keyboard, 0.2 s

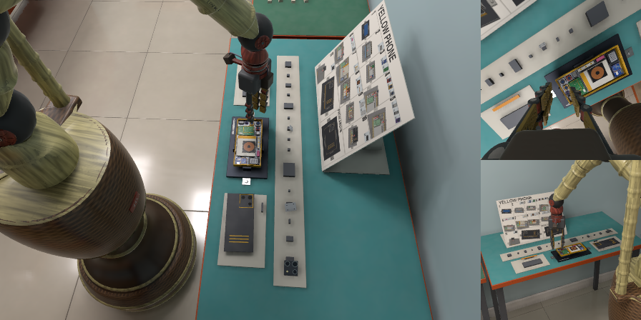R 18 761 611, 0 100 -1, -52 -1 -85, 39. Base. Camera 835, -3 86 50, 100 3 0

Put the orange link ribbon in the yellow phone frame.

> d14 w48 e19 x21
